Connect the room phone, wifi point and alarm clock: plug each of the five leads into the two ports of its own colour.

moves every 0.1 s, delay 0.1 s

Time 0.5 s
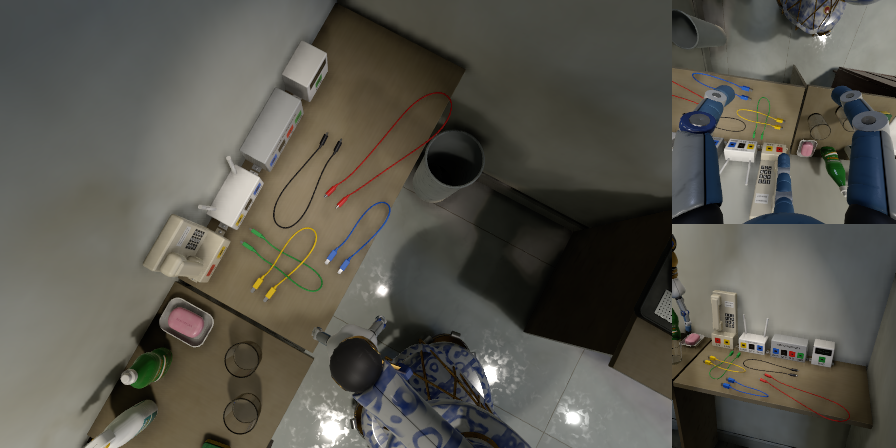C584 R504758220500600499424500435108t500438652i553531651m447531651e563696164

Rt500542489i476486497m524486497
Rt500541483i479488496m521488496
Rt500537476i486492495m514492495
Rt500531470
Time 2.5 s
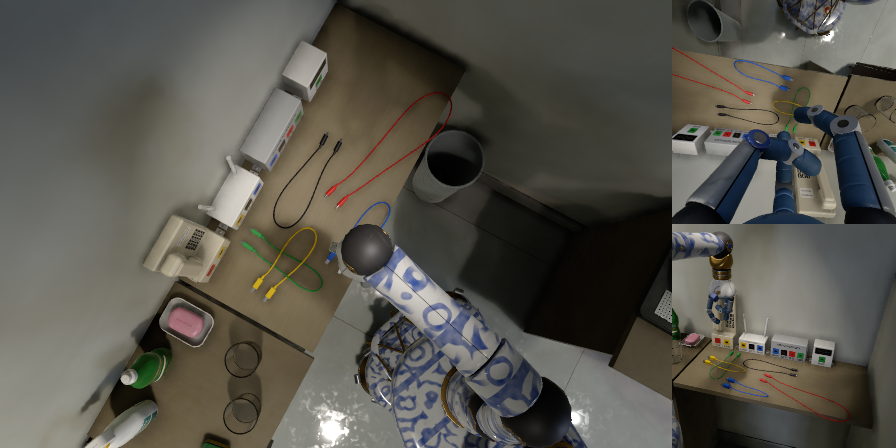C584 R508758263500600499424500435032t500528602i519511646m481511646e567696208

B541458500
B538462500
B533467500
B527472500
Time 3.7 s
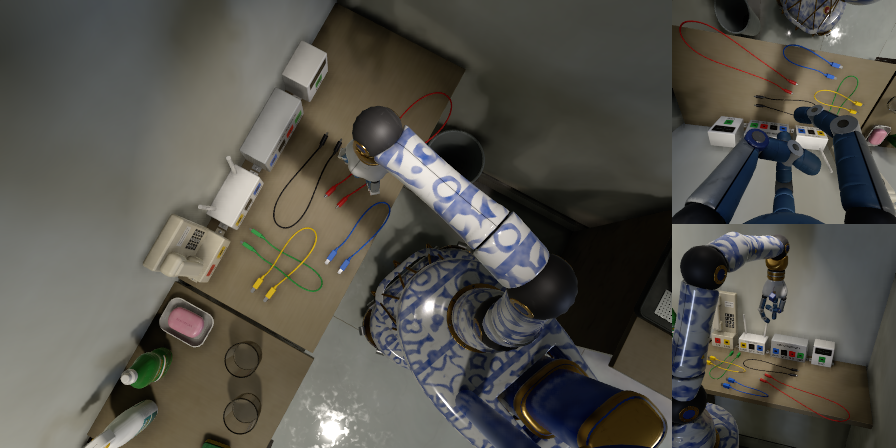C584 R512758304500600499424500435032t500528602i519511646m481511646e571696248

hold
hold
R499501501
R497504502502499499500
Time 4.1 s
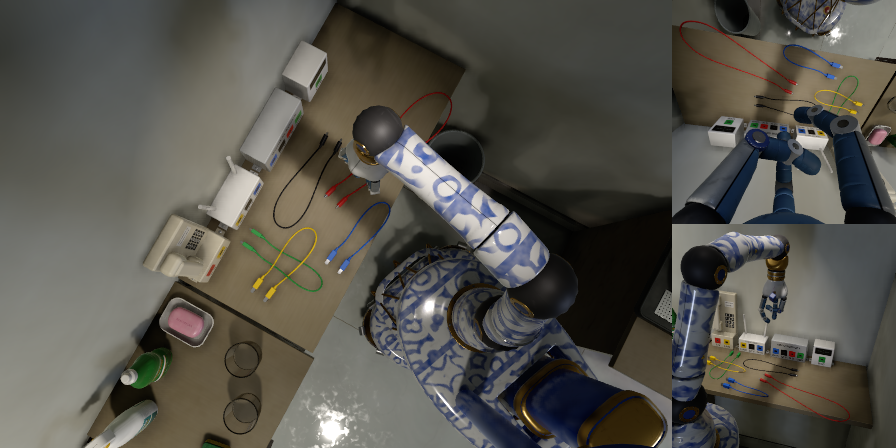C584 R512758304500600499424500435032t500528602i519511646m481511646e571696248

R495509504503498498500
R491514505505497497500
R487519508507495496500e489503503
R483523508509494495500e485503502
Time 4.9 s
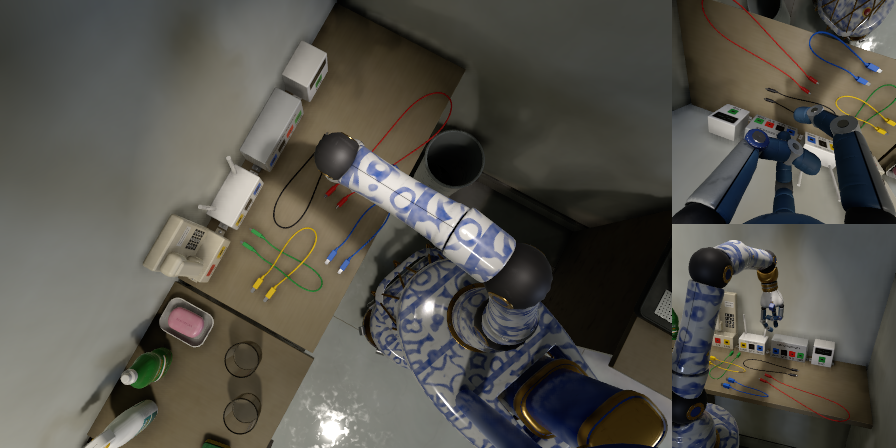C584 R501773309509598520435521427032t500528602i519511646m481511646e562699252

R459532496516481496500e471507492
R456532489517478496500e470508487
R452530482517476497500e470509482
R450528474516473498500e470509477
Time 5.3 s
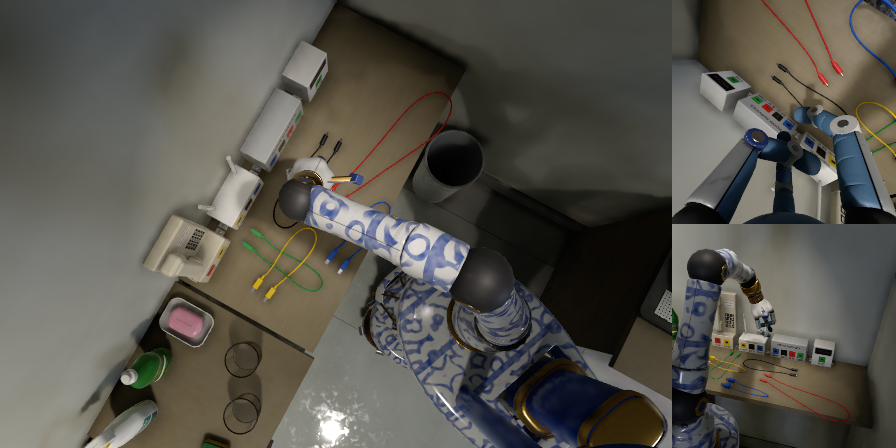C584 R484787309507590544459543419032t500528602i519511646m481511646e549703249

R450527467515471498500e472509473
R452525460514471498500e475510470
R456524454512471498500e479510467
R462522451510472499500e483509466
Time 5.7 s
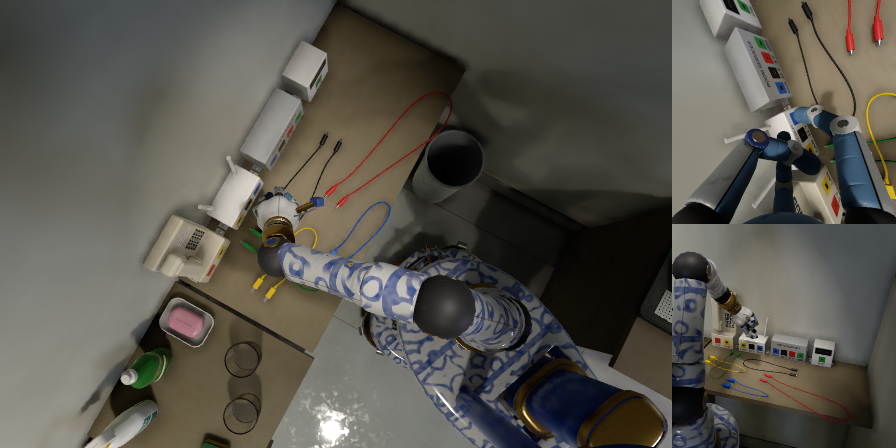C584 R462799296489578562495562422032t500528602i519511646m481511646e536707238

R467519450508473499500e487508466
R473518451507475498500e491508467
R480516455506478497500e494507471
R486513462504481498500e497506475
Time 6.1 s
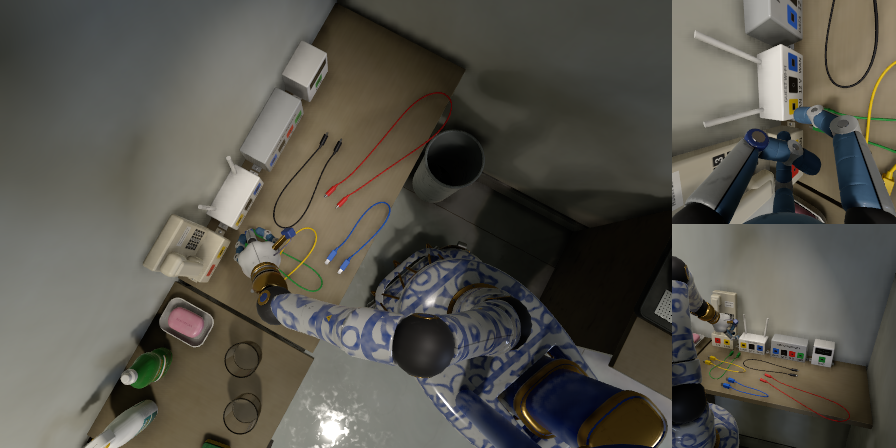C584 R446807275465570562526571435032t500528602i519511646m481511646e530711224

R490510469503485498500e499505479
R494507477502490499500e499504485
R497504486501494499500e499502492
R499502495
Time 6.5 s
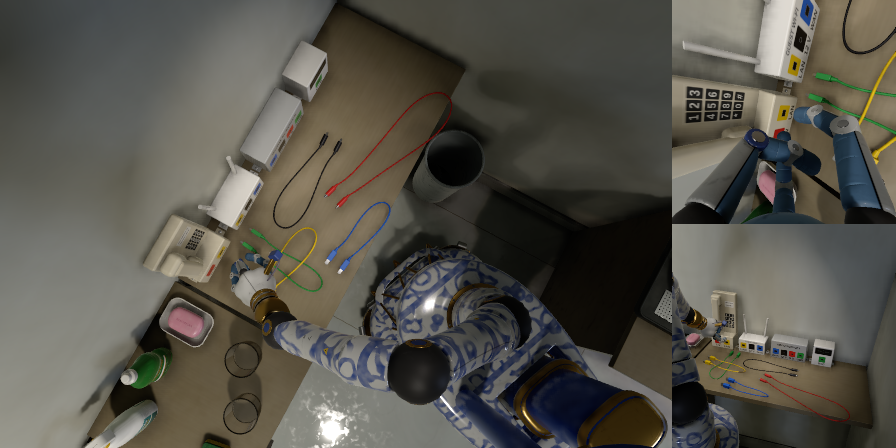C584 R441812260454568557542573446032t500528602i519511646m481511646e529713215

hold
hold
R500499500
R500500500
R500511500
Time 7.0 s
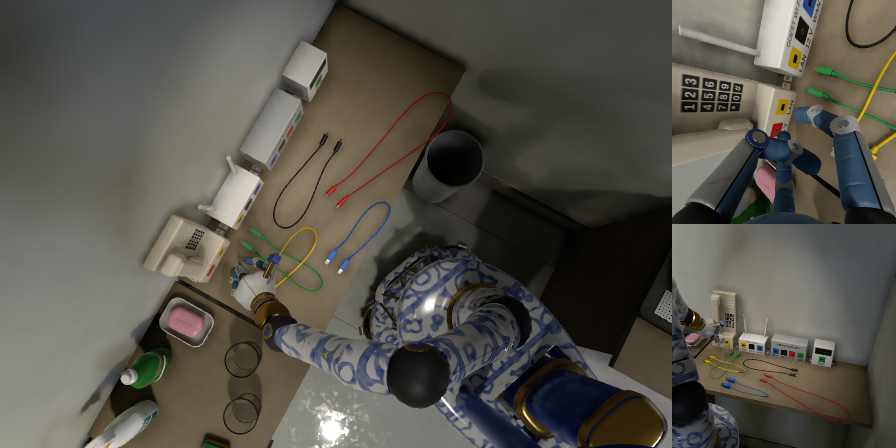C584 R441813259453568556544573448032t500528602i519511646m481511646e528714214

R500525500
R500533500
R501533500
R501522500
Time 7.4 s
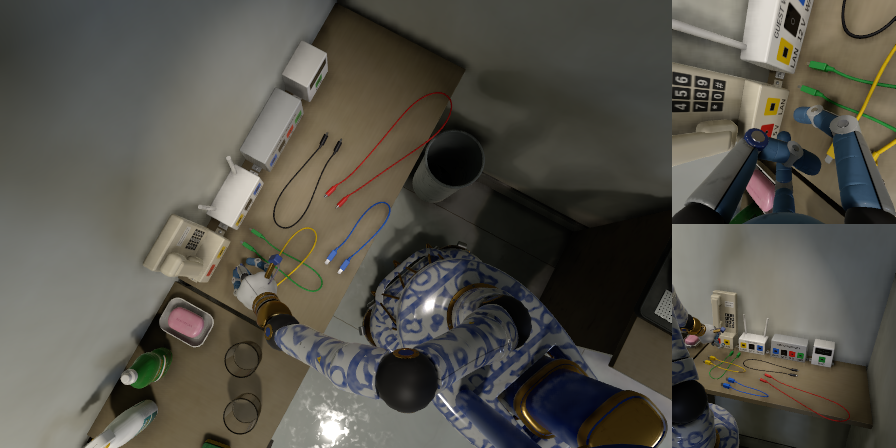C584 R441820259453568556544573448032t500528602i519511646m481511646e524719210

R500508500
hold
hold
Rt500498507i498499500m494504500
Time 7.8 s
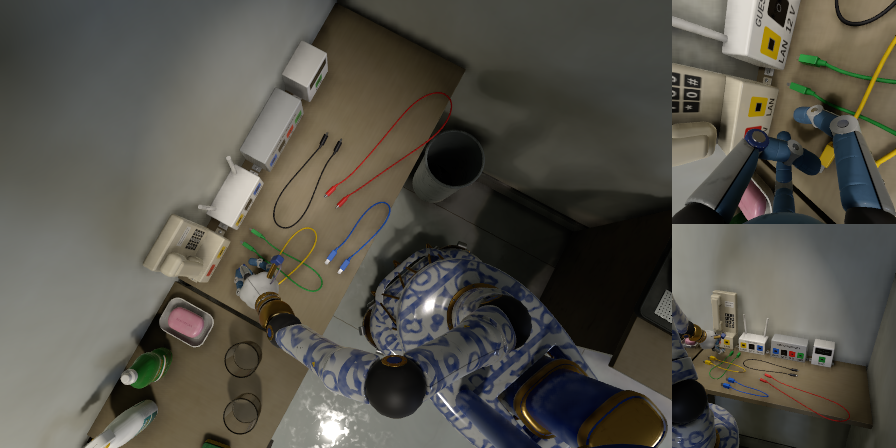C584 R441827259453568556544573448032t500528602i519511646m481511646e521723208

Rt500486526m489506500
Rt500475534m490506500
Rt500470531
Rt500478518
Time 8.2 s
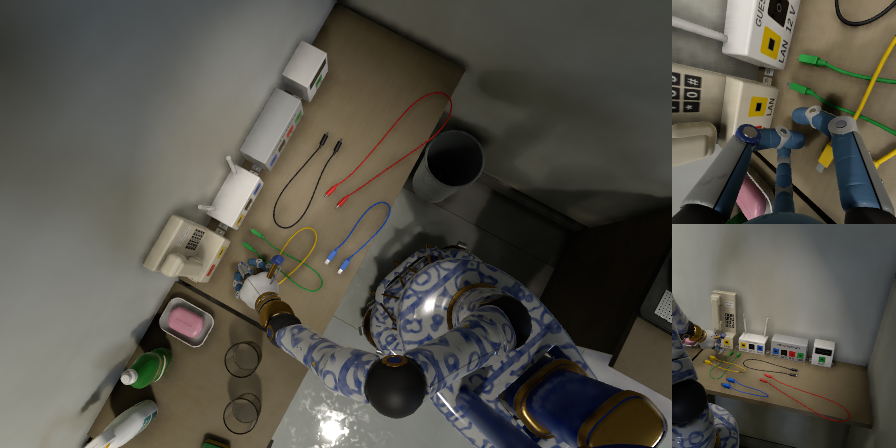C584 R441827259453568556544573448026t500511632i517510646m472516646e521723208

Rt500488508
Rt500494503
Rt500497502
Rt500497502
Rt500497502
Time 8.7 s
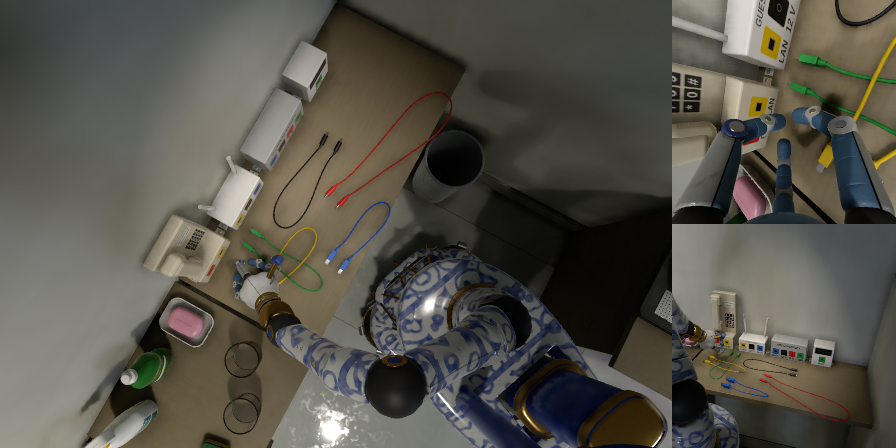C584 R441827259453568556544573448024t500493644i517510646m471517646e521723208

hold
hold
R501503511491501492500
R501504523481502485500
R499504530476502483500e500494592
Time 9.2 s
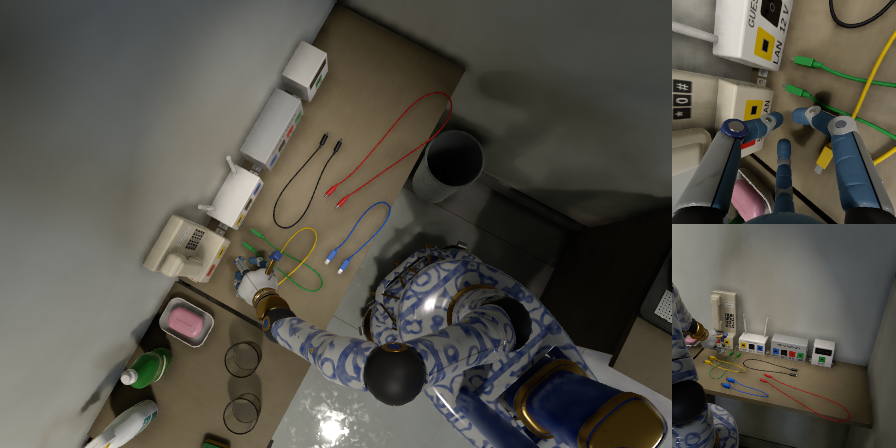C584 R441829262460576551548565441026t500490646i517510646m471517646e520721214

R499503529475502482500e500508589
R500506524476502483500e499519576
R501509521478501486500e496526558
R501512513486500492500e496522535
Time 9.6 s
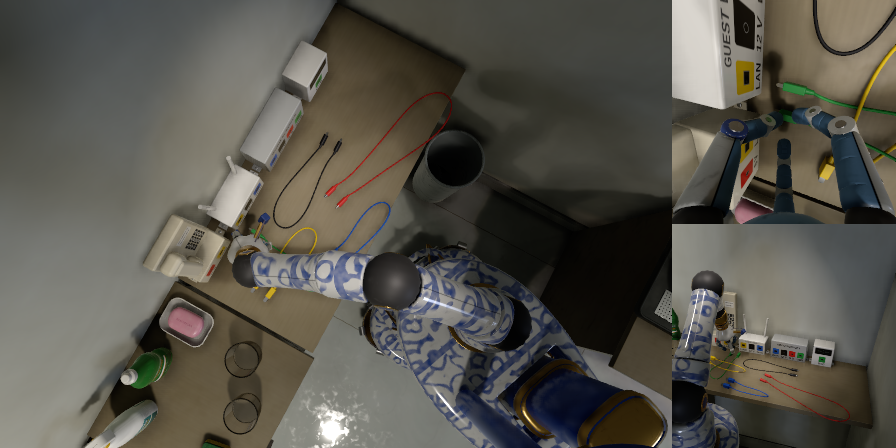C584 R442832272483596521558527423026t500490646i517510646m471517646e519724249

R500514505494500497500e495514515
R500513500
R500510500
R501507501
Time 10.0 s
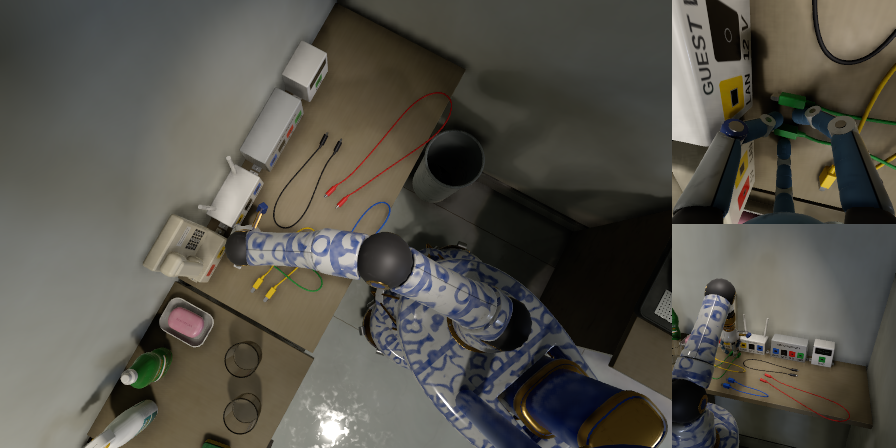C584 R442837274488599512559517421026t500490646i517509646m471517646e517730259

Rm499501502
R500506501i500502502
Ri501502502m500503503
Ri501503503m500504504
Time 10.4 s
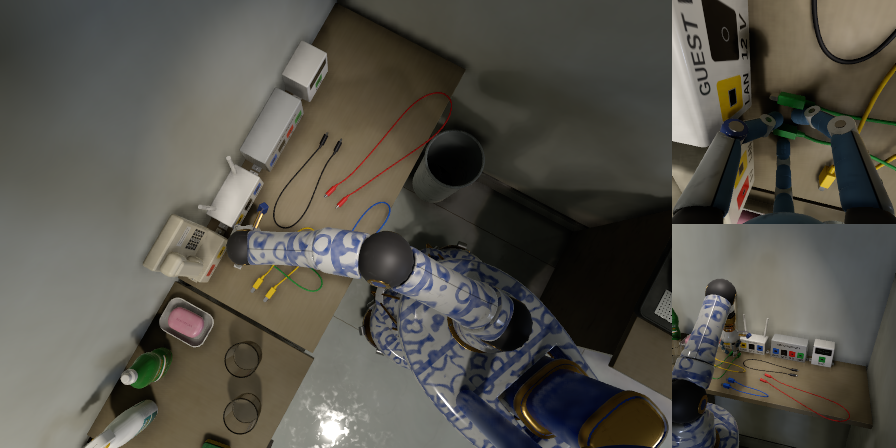C584 R442837274488599511559516421025t500490646i516509646m471516646e517731259

R501503501i501504503
R502500500i501505502m499505503
R502499497503497502500
R500500494506493505500i501498497m499501497
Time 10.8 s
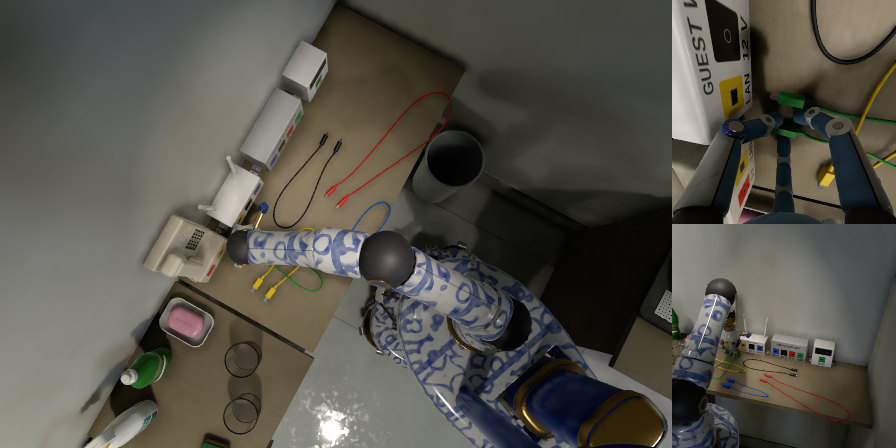C584 R442836274487598512559517421026t500490646i516512648m471517649e518730259

R499500493508492508500i501496496m496502496
R498500494509491510500i500496497m493502496
R499498495508490510500i500499500m497500498
R499499495507489509500i500501501m501499501
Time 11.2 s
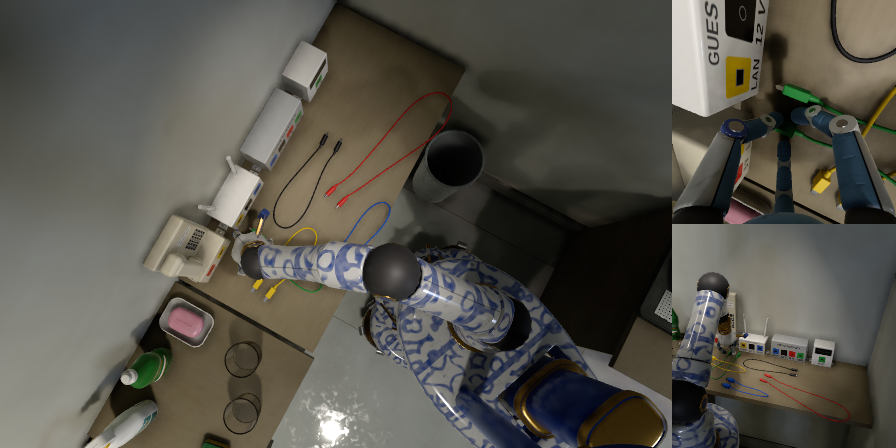C584 R441836271473594520565533432028t500490646i517508645m468519645e520725253

R498500495503488505500i500501501m503499502
R497500494500486500500m503499502
R497501497499490498500
hold
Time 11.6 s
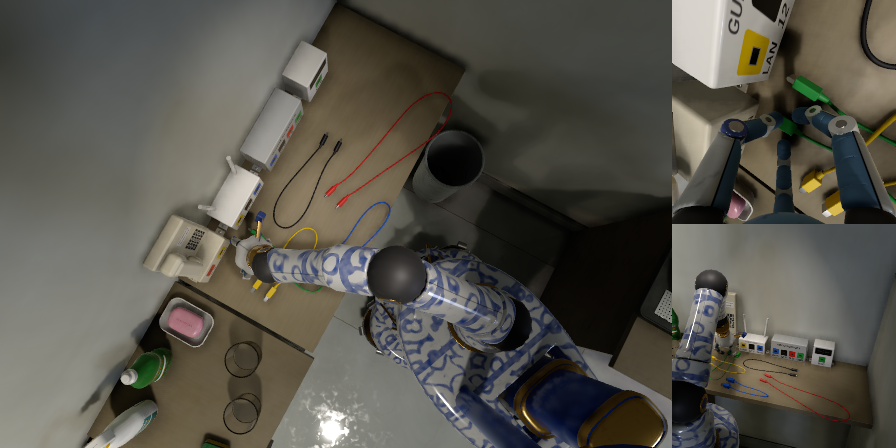C584 R440836269465592518575539447027t500490646i517509646m470517646e521722252

R500500500m501500500
Rm501500501
hold
Ri498499500m503499500
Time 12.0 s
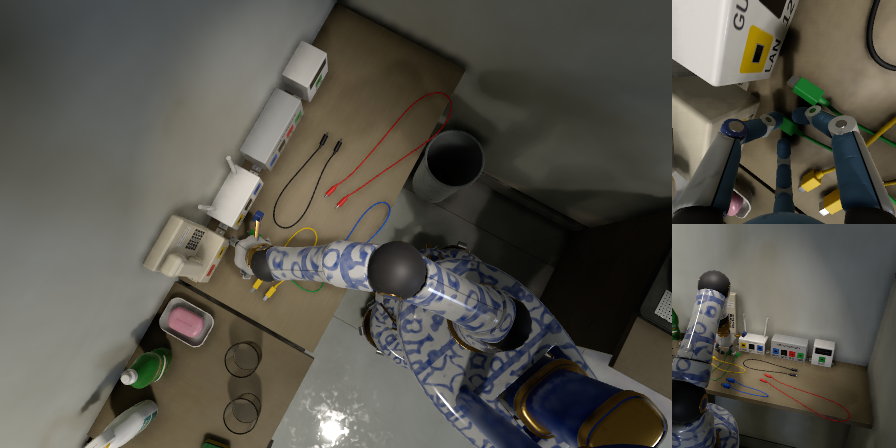C584 R440836269465592517576538447026t500490646i517509646m471517647e522723254

Rm513493500
Rm512494501
hold
hold
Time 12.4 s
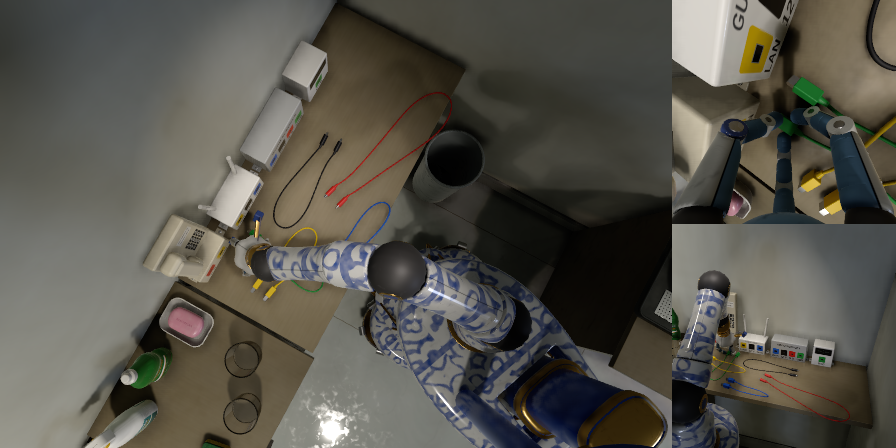C584 R440836269465592517576538447017t500490646i515508646m481511648e522723254

hold
hold
Rm502499500
Rm504498500
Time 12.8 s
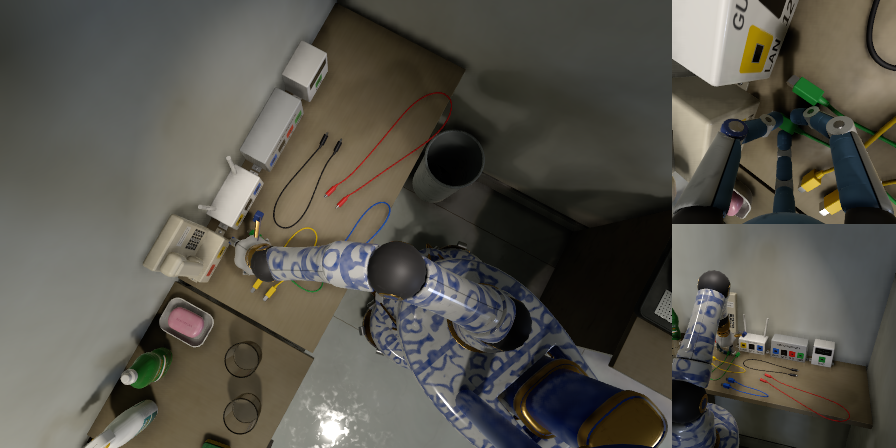C584 R440836269465592517576538447016t500490646i515508646m483510648e522723254

Rm505497500
Rm505497499
Ri499501501
Rm504498499
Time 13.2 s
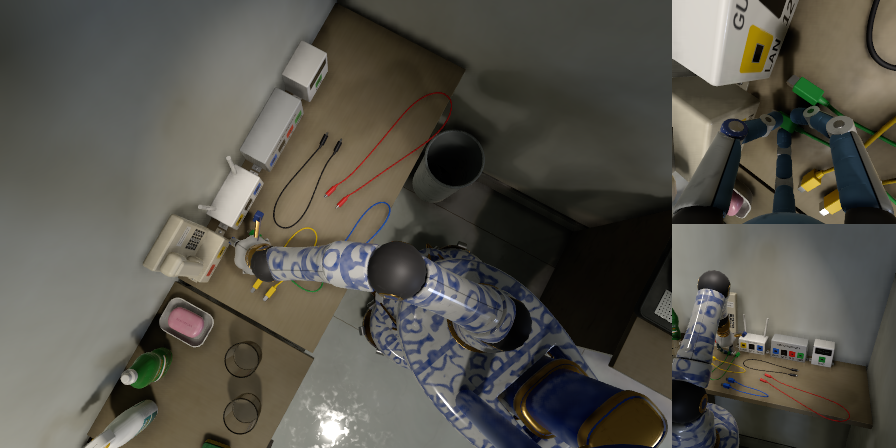C584 R440836269465592517576538447014t500490646i516508646m485509649e522723254

Ri497502501
R501502500505500504500t500501500i497503500
R501504499510500510500t500501501i496503500
R502506498511501512500i496503499
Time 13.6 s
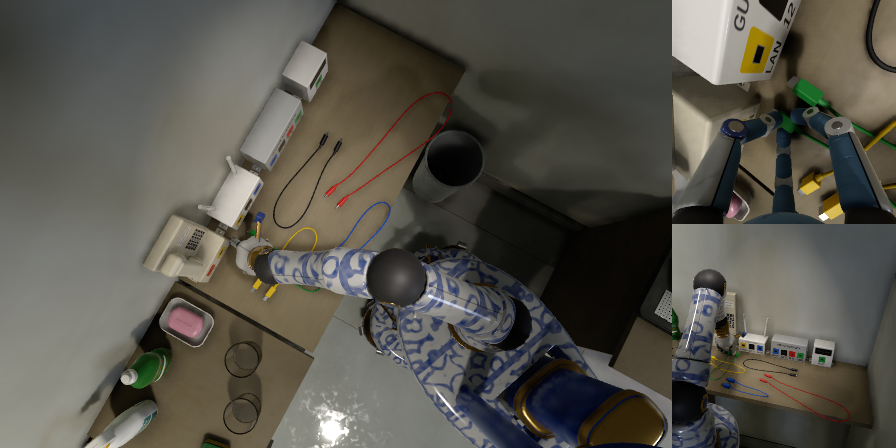C584 R440836269461589521574545449013t500490647i515509647m485507649e521722251

R502507498509501510500
R500506498509500509500t500502498i500502500
R498503499509500509500t500503496i501505500
R496501500t500505494i502508501
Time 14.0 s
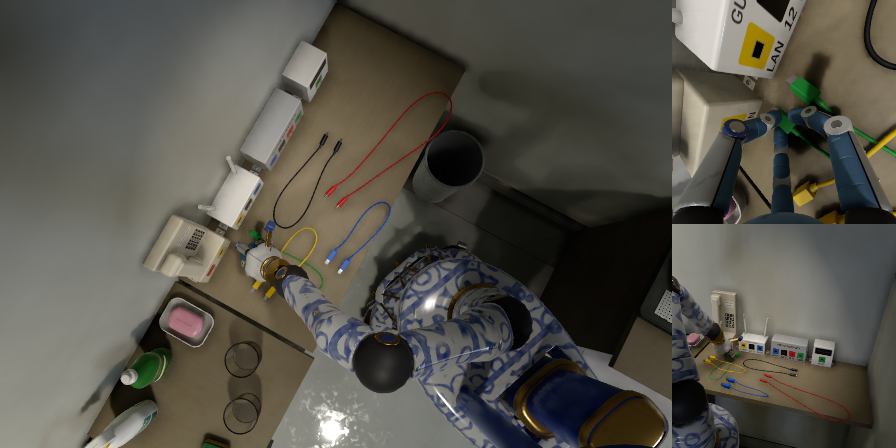C584 R441837268447579533565562457012t500489647i515506646m486504648e516726217

R497501501503501502500t500504496i500510501
Rt500500501i498510502
Rt500498503i498509502
Rt500497503i497508503
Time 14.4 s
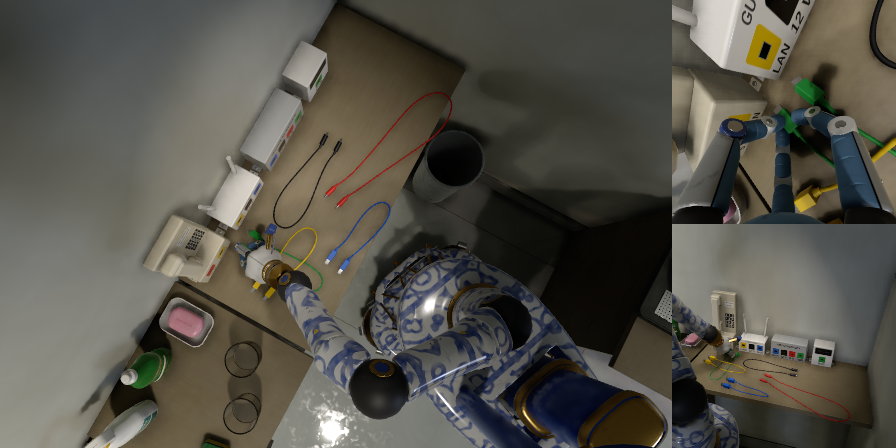C584 R440836269445575536563566459011t500492644i516509646m487506648e514731206

Rt500512494i485495497m515493491
Rt500529477i484494495m518492489
Rt500532470
Rt500527467i487499495m518494490
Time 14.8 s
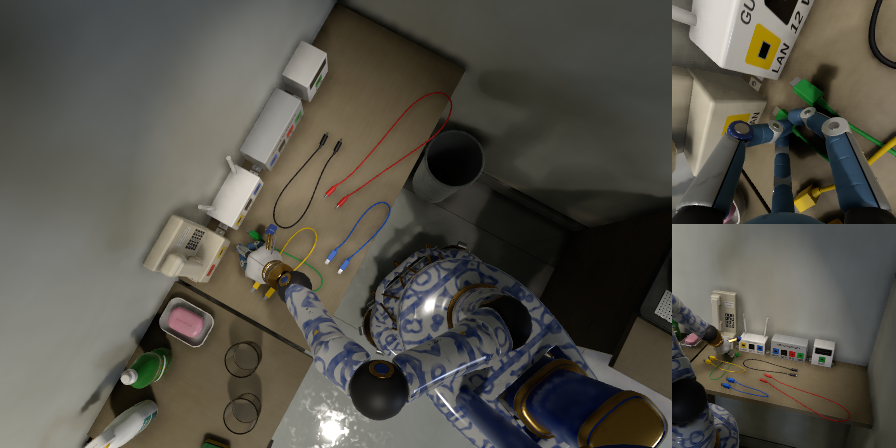C584 R440837269445575536563566459008t500507636i513507647m486505648e514732205

Rt500519463
Rt500509481m517499493
Rt500500492m516500493
Rt500496503i486500495
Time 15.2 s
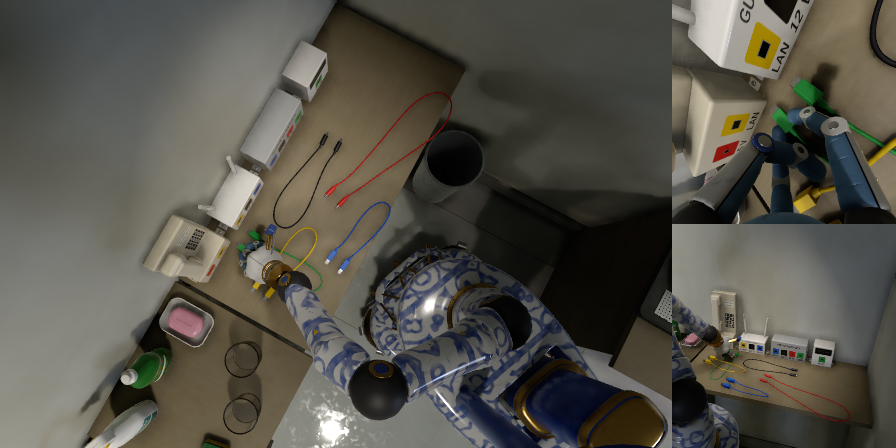C584 R440837269445575536563566459024t500532597i513505647m487501646e514732205

Rt500496502m516501493
hold
hold
hold
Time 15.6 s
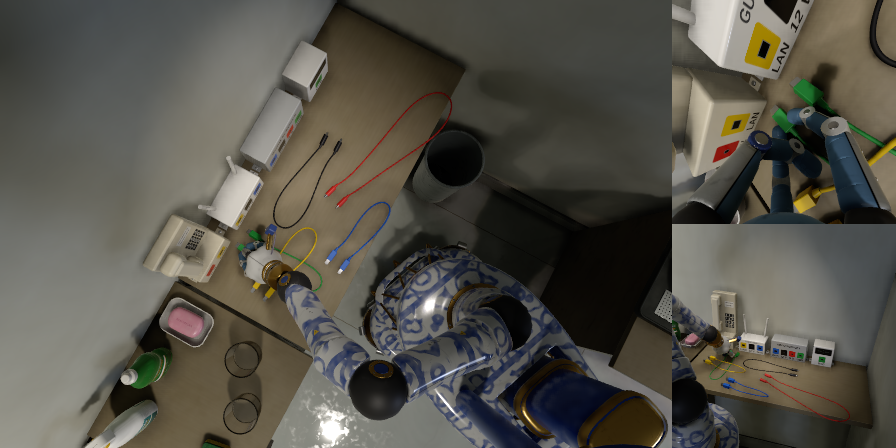C584 R440837269445575536563566459021t500528600i513505647m487501646e514732205

Ri494499500m508502499
Ri481492490m521497489
Rt500500501
Ri482494489
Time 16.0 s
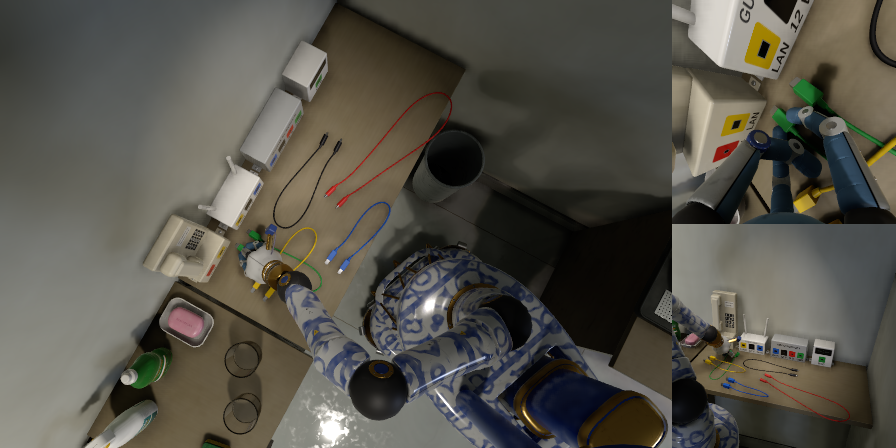C584 R440837269445575536563566459021t500528600i514503648m487501647e514732205

Rt500500502i481496491m519498490
Ri481498491
hold
hold
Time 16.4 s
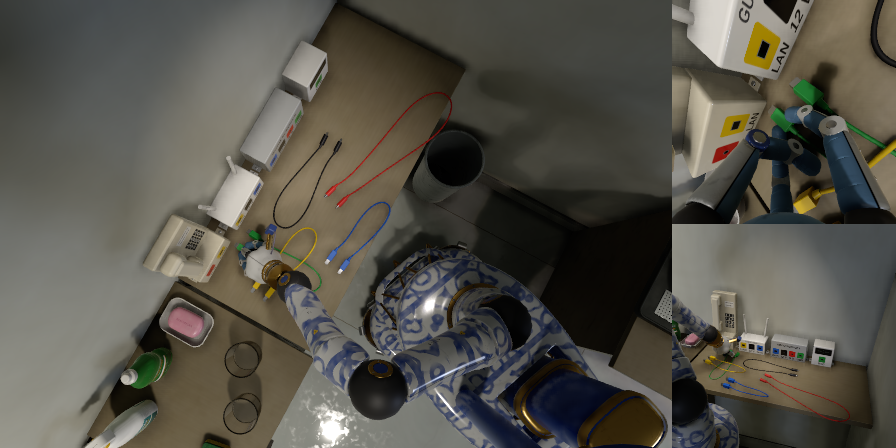C584 R440837269445575536563566459021t500528602i514502647m487500646e514732205

hold
R504488503
R510476508
R523475517500499499500
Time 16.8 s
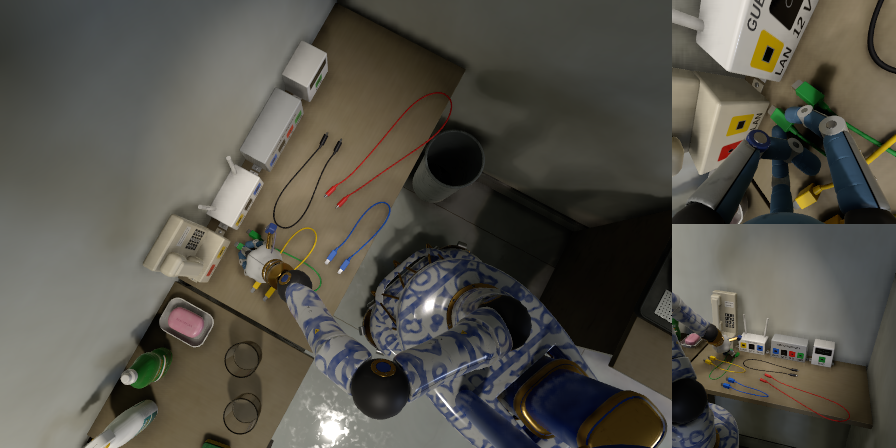C584 R441834270445575536563566459020t500528602i514502647m488500646e515730206

R534479526501499499500
R539481530501499499500
R539482531501499498500
R537485534501500498500
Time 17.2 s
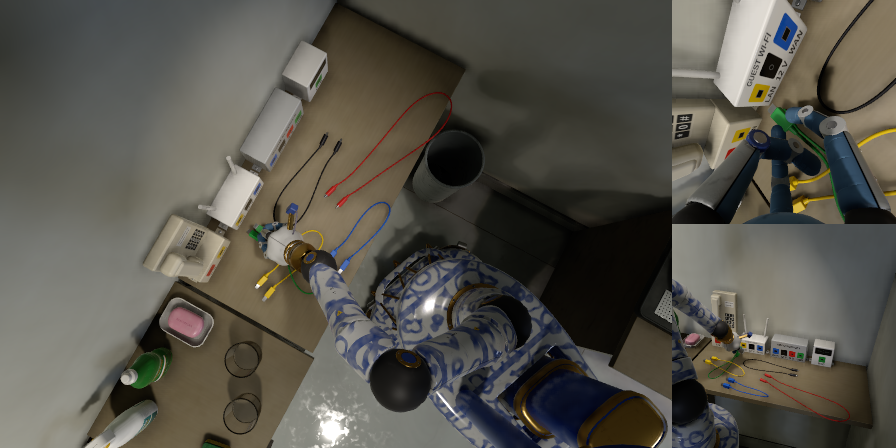C584 R455824281445576536564566460020t500528602i514503647m488499645e522720211

R535489537501500498500
R532492540502499498500
R529495544
R527498545501499499500
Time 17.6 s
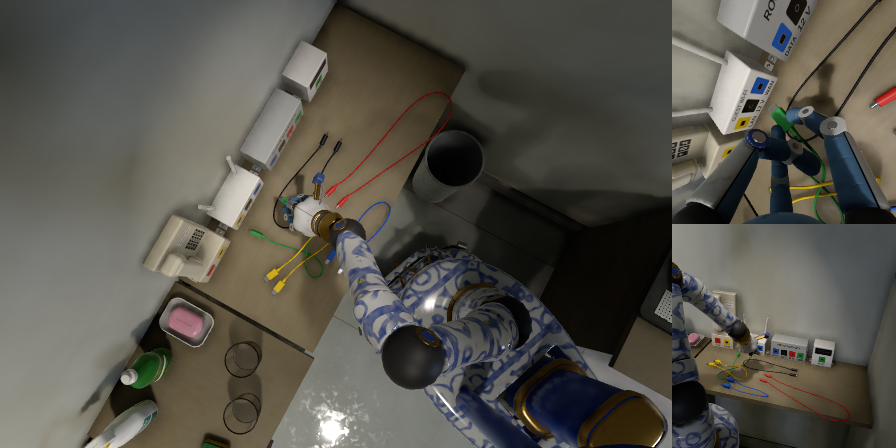C584 R470820297447576537567565463020t500528602i513504647m488499645e527714221

R526499547502499498500e493506528
R526500548e491509528
R525500547502500498500
R526500548
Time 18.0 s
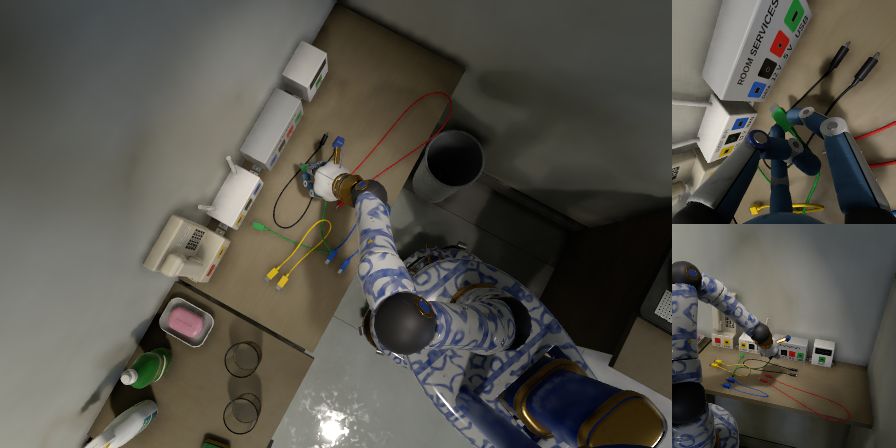C584 R482819318448576538568564465020t500528602i513505647m488498645e524716233

R525501548502499499500
R522503548502499499500
R519505549502499498500
R516507549e494523537
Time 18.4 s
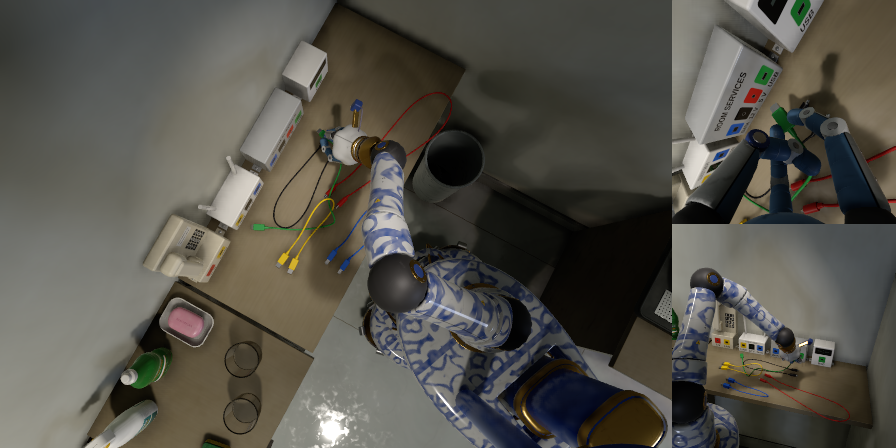C584 R491820337449577539570563467021t500528602i513506647m488498645e522721249

R514509550502500499500e495527538
R511511550502499499500e498528538
R508512547502499499500
R501513537
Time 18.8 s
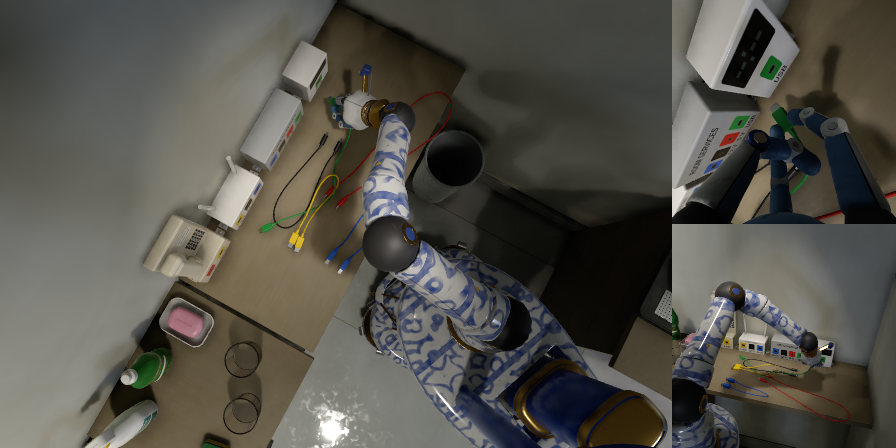C584 R498825361450577540572562470020t500528602i513506647m488498645e520732266

R493513523
R493508511
R497503503
hold
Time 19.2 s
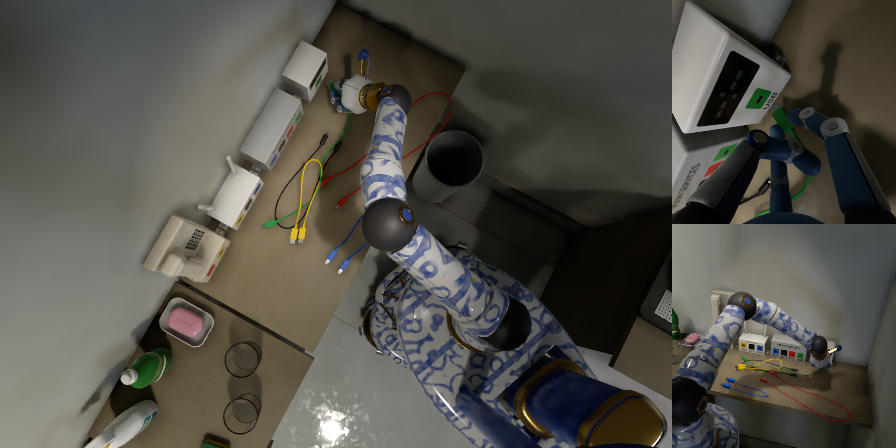C584 R496830370450577540572562470021t500528602i513506647m488498645e520741275

hold
hold
hold
hold
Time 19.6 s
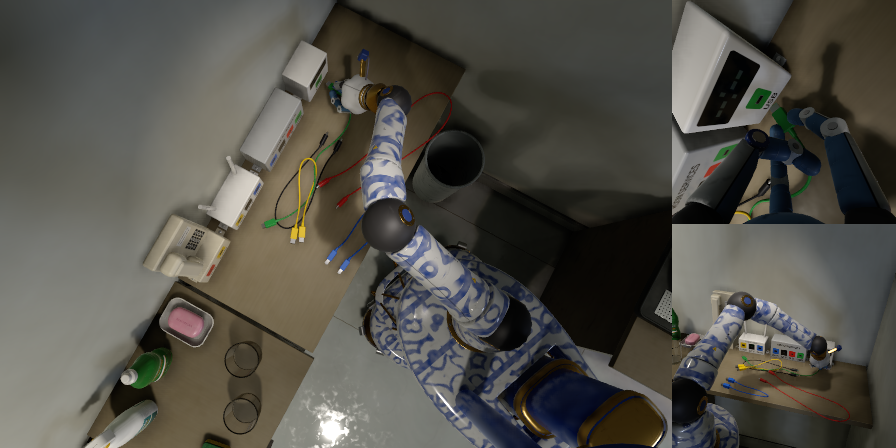C584 R496830370450577541572563470021t500528602i513506647m488498645e520741275

R497499501506494502500
R494499502511488504500
R493499503509490504500
R493500503505494503500
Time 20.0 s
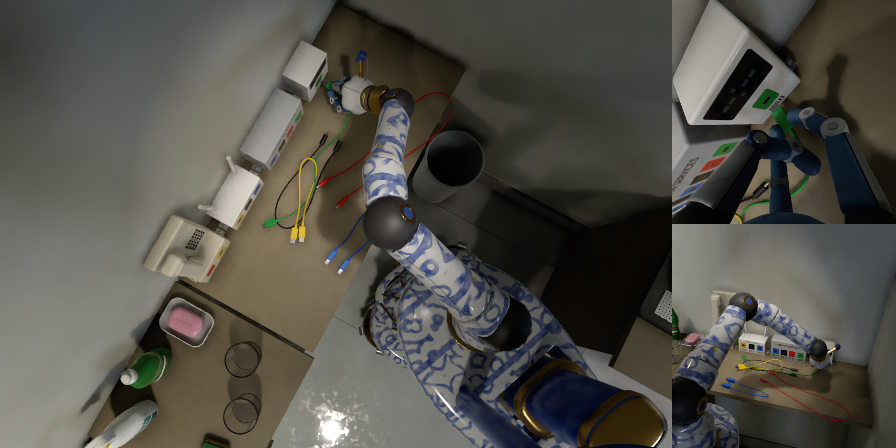C584 R494829371443571542572567484020t500528602i513506647m488498645e521741276

R493500503
R494500503501499501500
R494499503
R495499502
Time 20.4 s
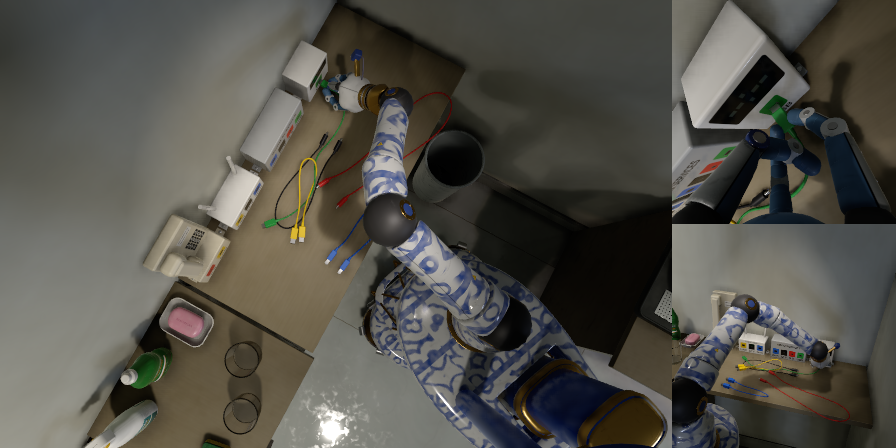C584 R491829372440568542571569489021t500528602i512506647m488498645e521743277

R495499502
hold
hold
hold
R500500499500500500500
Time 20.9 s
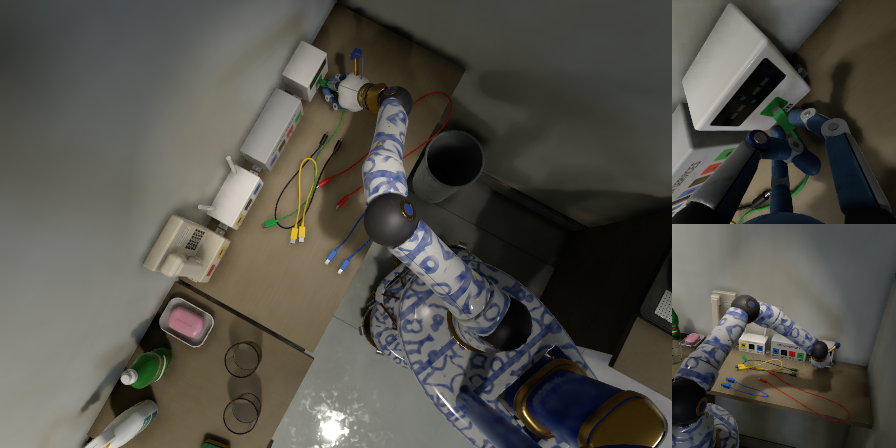C584 R491829372440568542571569489021t500528602i512508647m487499645e521743277

R503500497500500498500
R502500498499501493500
R499499499499501488500
R496498501500501489500
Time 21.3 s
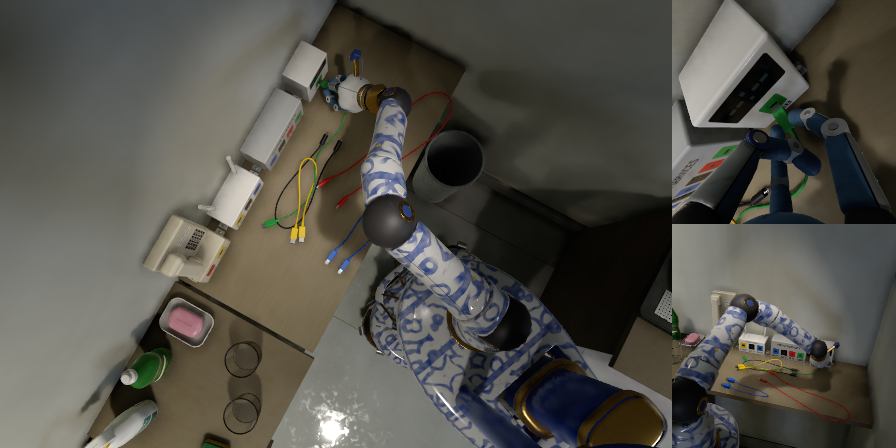C584 R492829372444571542574566488021t500528602i513507647m488498645e520742276

R495499503500501493500
R495499503
R494500503
hold
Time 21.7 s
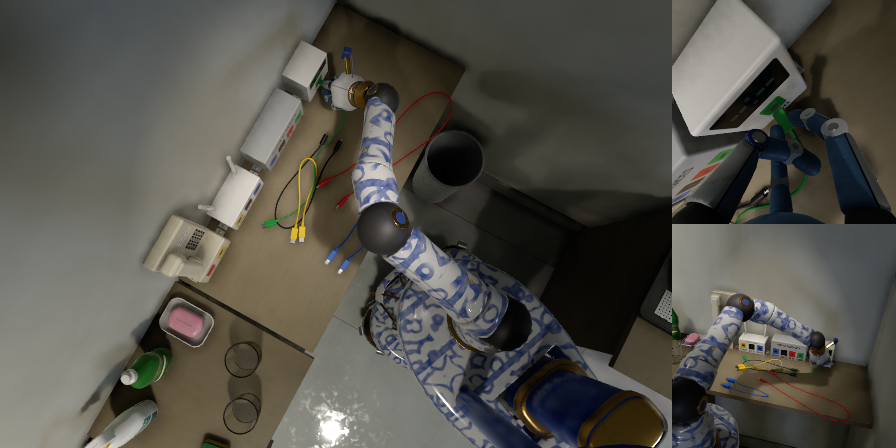C584 R490829372453577542581557487021t500528602i512508647m487498645e518743274

R496501503
hold
hold
R502501500
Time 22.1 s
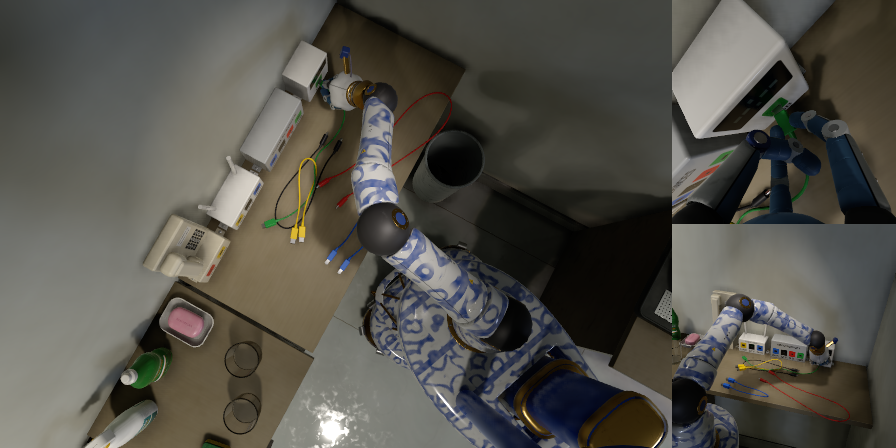C584 R490829372453577542581557487021t500528602i510510647m486499645e518744274

R505501498501499501500
R505501498503494503500
R503500500504490506500
R499499502504491505500
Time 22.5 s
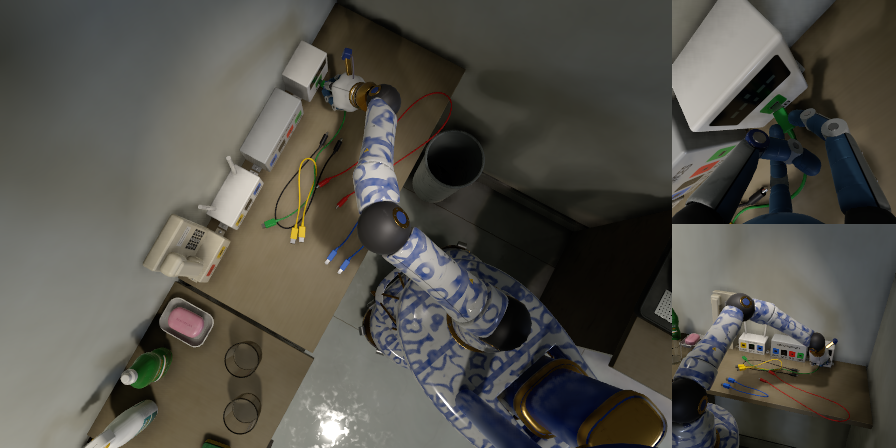C584 R491829372450576542581558492021t500528602i512508647m488497645e519743274

R497499502502495503500
R495499502
R494499503
hold
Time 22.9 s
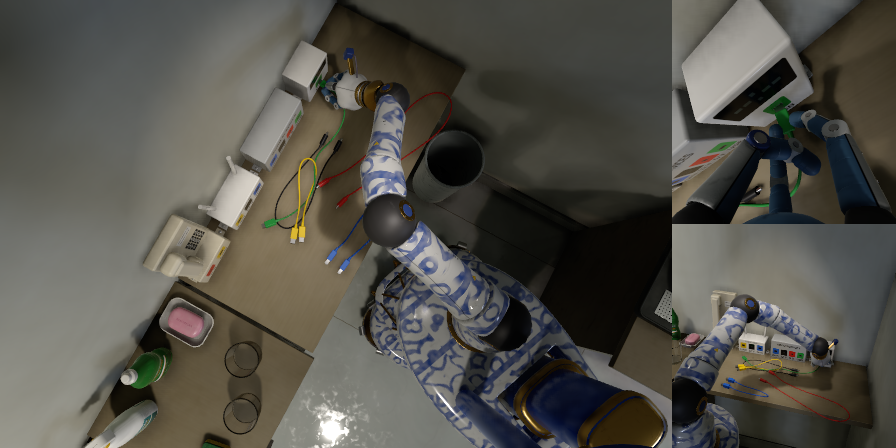C584 R490829372443572540578562501021t500528602i510510647m488497645e521743277

hold
hold
R497500503503498502500
R498500504506497503500e498505502
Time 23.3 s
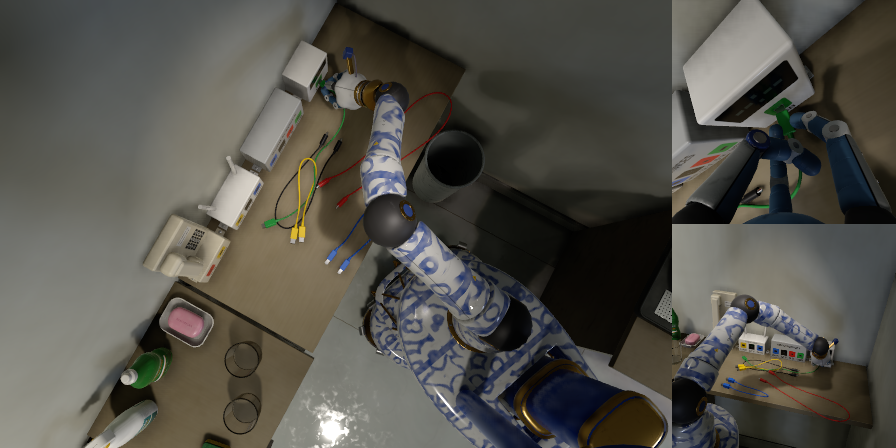C584 R490828372443572540578562501021t500528602i510511647m488497645e521743277

R497500503505497501500
R496500502502499497500
R496500501502502494500
R495500500504504494500
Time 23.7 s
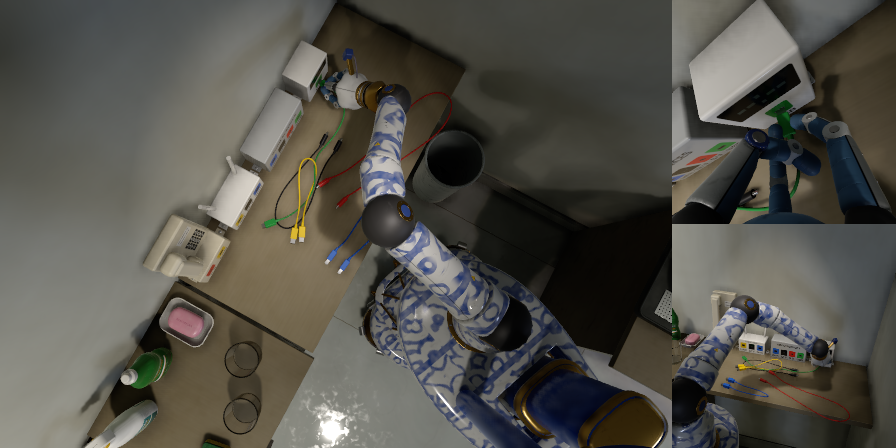C584 R490828373441569542578562507021t500528602i509512647m488496644e520744277

R494500500505505496500
R495501500504506499500
R497502501501503504500
R498502502498499507500
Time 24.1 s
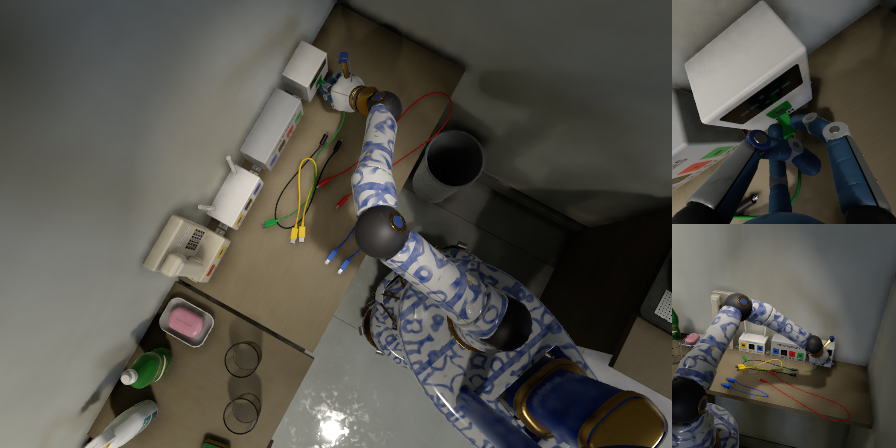C584 R489828372448570549582557505021t500528602i508513647m489495643e516743272

R498502504497496506500
R498501504496494502500
R497501503497496499500
R496501502499500497500
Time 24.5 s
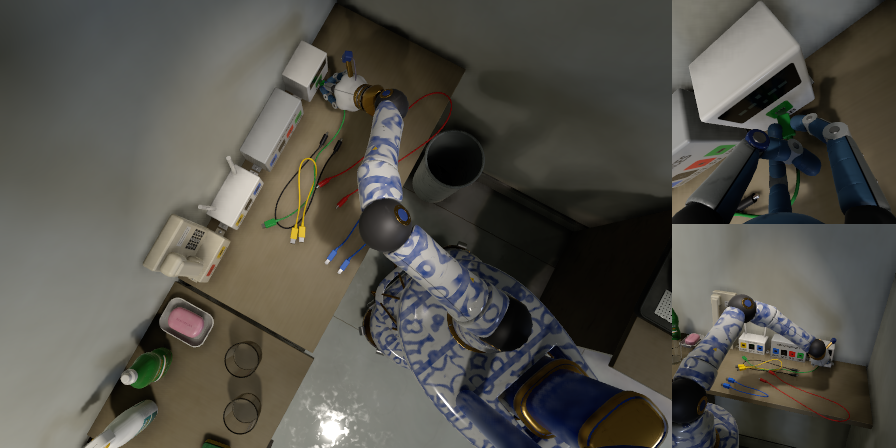C584 R490828373442568544578562507021t500528602i508513646m489495643e519744276

R496501501501502498500
R497501501502502500500
R500501500501502500500
Rt500500499
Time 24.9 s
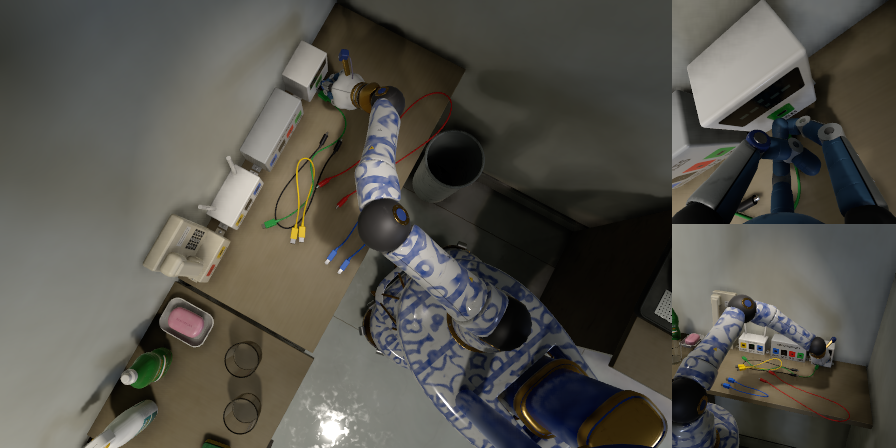C584 R488828373444569545579560506012t500528602i501507643m503494637e518744275

hold
hold
Rt500500501
hold
